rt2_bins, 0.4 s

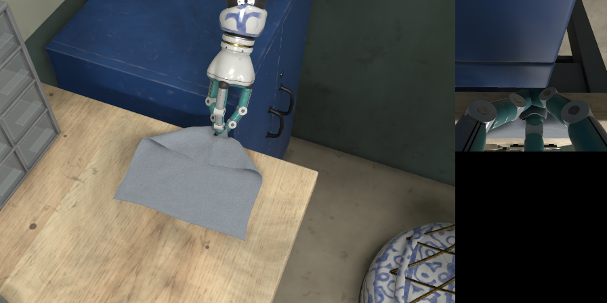R 706 195 -7, -2 58 -82, -88 38 29, 0, tips 0 -6 148, 7 1 149, -5 7 149. Camera 452 781 760, 23 -56 -80, -93 -38 0

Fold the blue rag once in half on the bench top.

0 128 128 128 128 128 128 189 128 128 128 128 128 128 128 128 128
